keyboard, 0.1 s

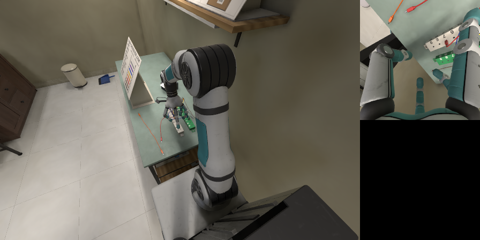R -18 616 511, 15 94 -31, 90 -1 44, 63, tips 0 -40 142, 110 -36 132, 23 32 142, -23 32 141, -112 -37 129. Base. Head -25 51. Camera 780, 0 78 63, 100 0 0

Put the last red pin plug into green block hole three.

> a17 f13 s13 i3 e2 j1 x18 thumb 0 3 -2 middle -2 -3 -2 ring 2 -3 -1
